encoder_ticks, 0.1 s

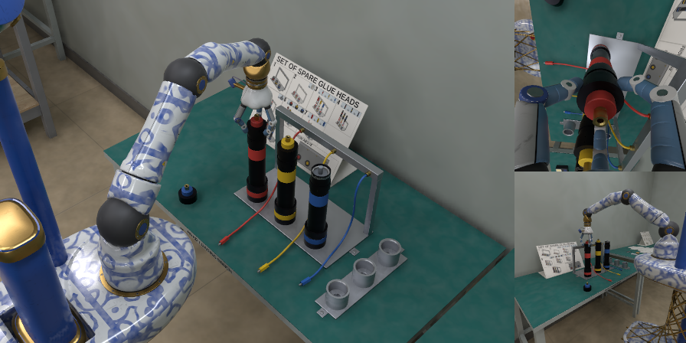R joints -19 47 -2 67 2 67 38, 611 183 1015, 0 1 -100, 94 -35 -1, 52, tips 0 -34 146, 30 17 146, -30 17 146. Torso joints 597. Base. Camera -322 -867 2132, 49 55 -68, 74 -67 0
1829,2580,2026,2808,2071,2806,2476,52,0,-34,146,30,17,146,-30,17,146,597,0,0,2048

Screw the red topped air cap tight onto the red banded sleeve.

1795,2584,1961,2802,2122,2812,2748,37,0,-8,135,-3,0,129,2,-2,129,597,0,0,2048
